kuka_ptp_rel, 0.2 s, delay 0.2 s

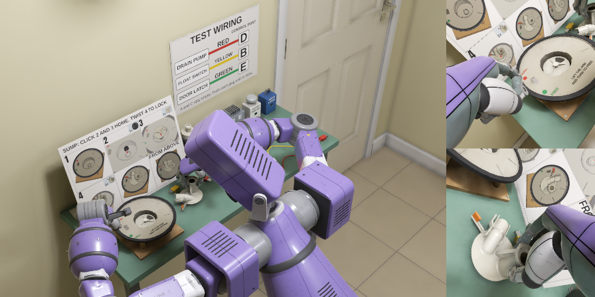R joints 124 46 -81 122 67 -70 27, 511 -69 47, 16 -14 -98, 67 74 0, 21, tips 16 28 124, 21 63 126, 4 64 125, -12 58 122. L joints 33 98 21 120 110 -68 12, 428 286 123, -14 -13 -98, -90 42 7, 0, tips 32 -78 94, 29 -110 121, 5 -40 64, -10 -37 58. Torso joints 293. Base. Camera -588 797 1337, 57 -52 -63, -68 -73 -1

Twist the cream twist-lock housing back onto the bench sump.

R: PTP_REL {A1 0.26, A2 -0.05, A3 0.20, A4 -0.04, A5 0.37, A6 -0.23, A7 -0.07}
R: GRIP(5.7)
